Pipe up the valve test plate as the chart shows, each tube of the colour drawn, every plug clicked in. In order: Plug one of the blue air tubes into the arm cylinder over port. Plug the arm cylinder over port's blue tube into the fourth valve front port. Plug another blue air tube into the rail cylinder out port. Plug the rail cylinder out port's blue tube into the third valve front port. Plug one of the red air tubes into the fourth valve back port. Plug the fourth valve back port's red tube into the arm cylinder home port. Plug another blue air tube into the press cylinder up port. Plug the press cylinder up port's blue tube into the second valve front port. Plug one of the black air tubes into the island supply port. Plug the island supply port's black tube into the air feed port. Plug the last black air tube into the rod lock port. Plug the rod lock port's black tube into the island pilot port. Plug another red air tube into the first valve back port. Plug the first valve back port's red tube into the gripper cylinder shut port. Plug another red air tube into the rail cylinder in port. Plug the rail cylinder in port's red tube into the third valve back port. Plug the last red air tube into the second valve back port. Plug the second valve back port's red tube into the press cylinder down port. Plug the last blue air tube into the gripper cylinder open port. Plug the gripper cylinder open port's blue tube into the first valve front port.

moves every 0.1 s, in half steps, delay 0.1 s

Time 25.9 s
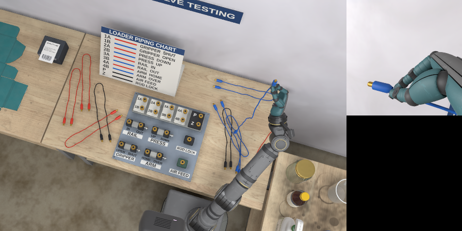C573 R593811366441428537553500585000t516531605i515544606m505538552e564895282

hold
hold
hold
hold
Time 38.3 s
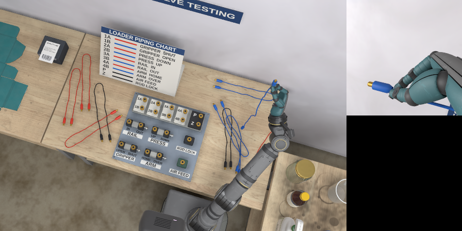C573 R593811366441428537553500585000t516531605i515544606m505538552e564895282

hold
hold
hold
hold
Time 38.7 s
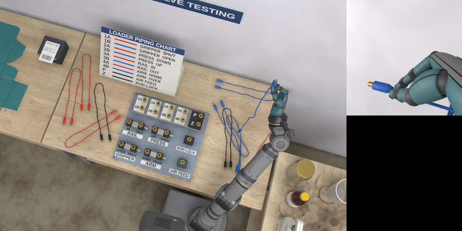C573 R593811366441428537553500585000t516531605i515544606m505538552e564895282

hold
hold
hold
hold
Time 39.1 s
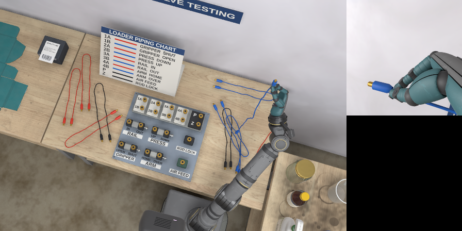C573 R593811366441428537553500585000t516531605i515544606m505538552e564895282

hold
hold
hold
hold
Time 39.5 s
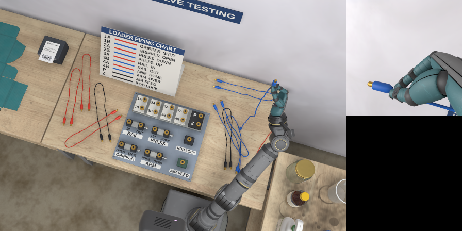C573 R593811366441428537553500585000t516531605i515544606m505538552e564895282

hold
hold
hold
hold
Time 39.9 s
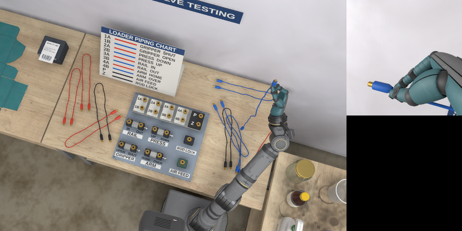C573 R593811366441428537553500585000t516531605i515544606m505538552e564895282

hold
hold
hold
hold
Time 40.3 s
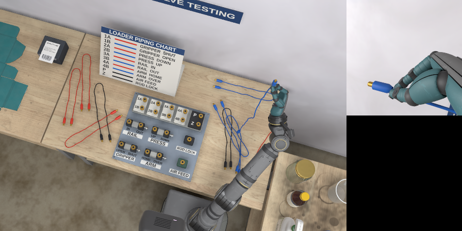C573 R593811366441428537553500585000t516531605i515544606m505538552e564895282

hold
hold
hold
hold
